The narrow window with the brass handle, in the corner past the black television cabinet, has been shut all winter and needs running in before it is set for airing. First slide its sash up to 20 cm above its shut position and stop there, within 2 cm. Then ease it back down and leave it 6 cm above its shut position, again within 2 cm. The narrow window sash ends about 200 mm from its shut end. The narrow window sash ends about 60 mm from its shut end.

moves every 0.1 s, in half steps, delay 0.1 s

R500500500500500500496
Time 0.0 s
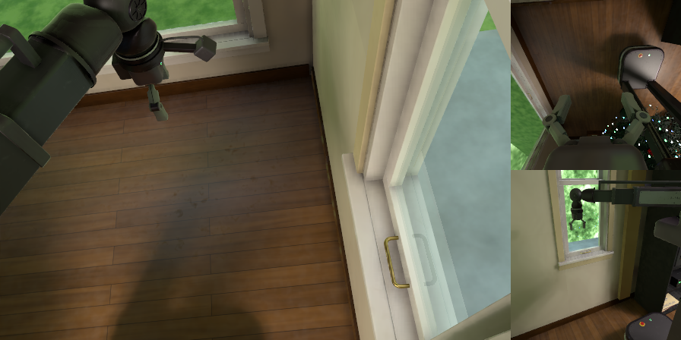C562 R447642360500600500507500400070e436593338

R513500489498494498500
R535500470493484493488
R565498449489470487500
R591496432486458481489
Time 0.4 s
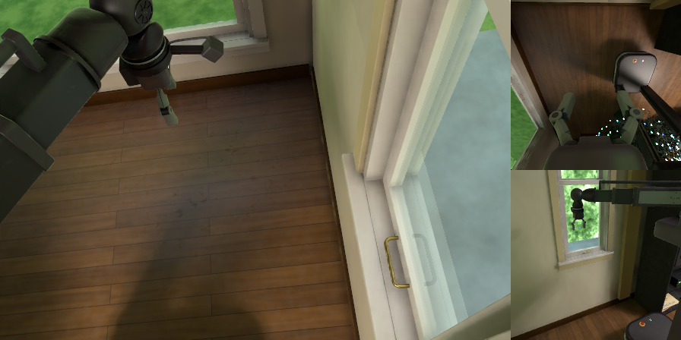C562 R455641354506600495519494402058e440593334

R604494426482452480500
R610490425481450478487
R611488431481450478500
R612486435479450478488
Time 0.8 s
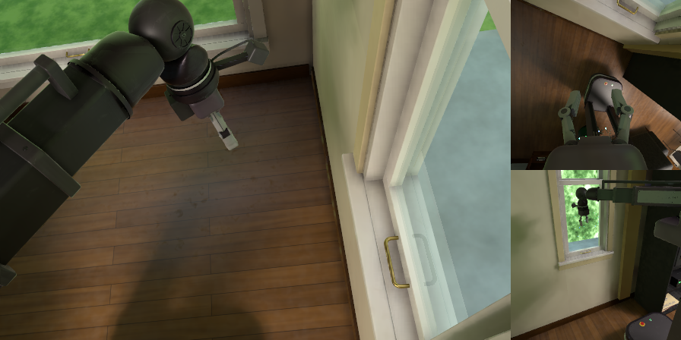C562 R475640340521597489548480414041e449593326

R612484439479448476500
R612482443481448476488
R611480449481450478500
R610478454481450478492
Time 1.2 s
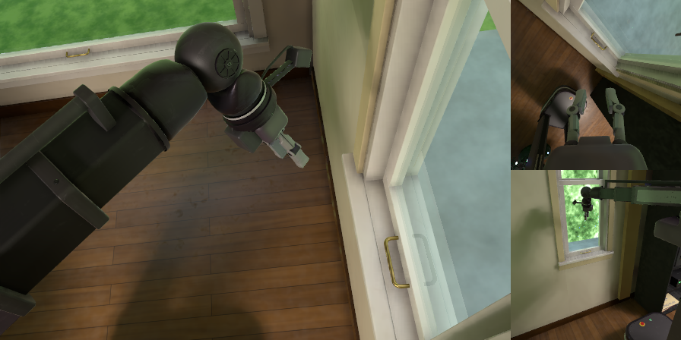C562 R502636326544589488572457446024e465593313

R608476460481450476500
R605476464481450476500
R595476469481452478500
R586478474484456480500
